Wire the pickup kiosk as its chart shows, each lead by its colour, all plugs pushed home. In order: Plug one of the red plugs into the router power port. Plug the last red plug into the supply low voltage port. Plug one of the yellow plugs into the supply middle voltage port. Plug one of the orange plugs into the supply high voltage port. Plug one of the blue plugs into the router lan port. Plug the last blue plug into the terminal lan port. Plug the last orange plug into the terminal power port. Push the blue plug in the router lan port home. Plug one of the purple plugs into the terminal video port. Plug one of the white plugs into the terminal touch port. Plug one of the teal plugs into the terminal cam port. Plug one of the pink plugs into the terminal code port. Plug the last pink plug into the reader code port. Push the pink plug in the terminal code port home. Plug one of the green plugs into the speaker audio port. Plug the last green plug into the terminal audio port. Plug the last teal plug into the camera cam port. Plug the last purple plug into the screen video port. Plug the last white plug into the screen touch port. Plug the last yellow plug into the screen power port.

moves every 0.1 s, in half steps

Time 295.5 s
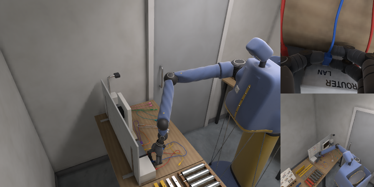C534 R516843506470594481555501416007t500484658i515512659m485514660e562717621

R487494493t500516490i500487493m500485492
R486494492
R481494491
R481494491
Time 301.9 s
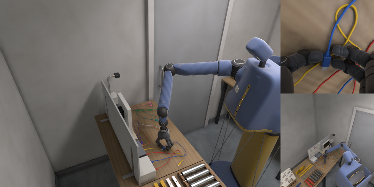C534 R544849548505599485584487447016t500480659i515519660m485519660e565714655

Rt500503500i500495500m500495500
Rt500500499i500495500m500499500
Rt500498499i500495500m500501500
Ri500495500
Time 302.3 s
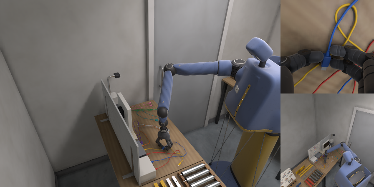C534 R544849548505599485584487447012t500481659i515513660m485516660e565714655

Ri500495500
Ri500495500
Ri500494500
Ri500494499
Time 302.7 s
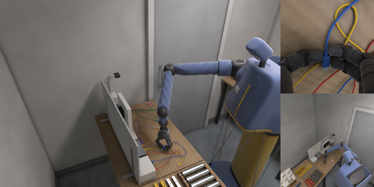C534 R544849548505599485584487447011t500479659i515508661m485517660e565714655

Rt500505499i500497498m500497499
Rt500512495i500493495m500491496
Rt500518491i500488492m500486493
Rt500518489i500486490m500485492
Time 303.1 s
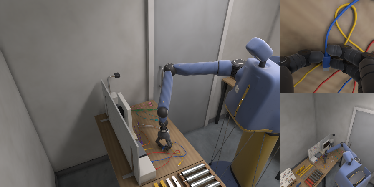C534 R544849548505599485584487447007t500482658i515507661m485515660e565714655

hold
Rt500517490
Ri500486491
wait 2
R501480499
R499458501500502500500
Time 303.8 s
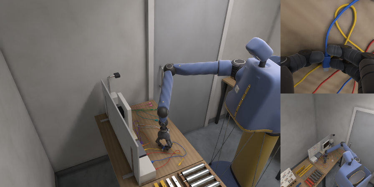C534 R544848548505599485584487447006t500482658i515507660m485515660e565713656

R493432507500510500500
R487418518501516499500e504458528
R470422535500522497500e506460538
R457444550500528497500e510474548
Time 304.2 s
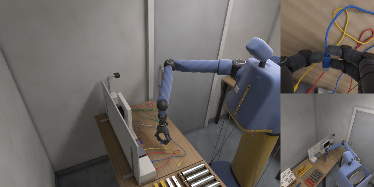C534 R541834551504599484579487440006t500482658i515507660m485515660e566705662

R444468560499530499500e515488552
R442486563500532497500
R439494566500532497500
R442502566501532499500
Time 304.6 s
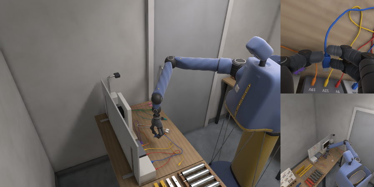C534 R528829566502598483561485422006t500482658i515507660m485515660e569703673

R438496565500532500500
R436498564499530501500
R429512554499528501500e503514514
R421524539500524500500e497516489
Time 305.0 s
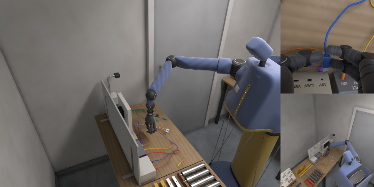C534 R513830580499598482542484411006t500482658i515507660m485515660e572705680

R421534512500514500500
R427536490501506501500
R453534484
R471520487
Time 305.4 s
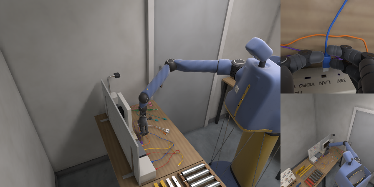C534 R498838581499598482535484408006t500482658i515507660m485515660e568710670

R490506493
hold
R503498497500500503500
R503498497
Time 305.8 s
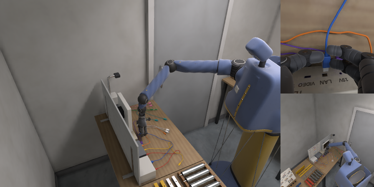C534 R496839580498598482535484408006t500482658i515507660m485515660e568711669

hold
hold
hold
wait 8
R501498499
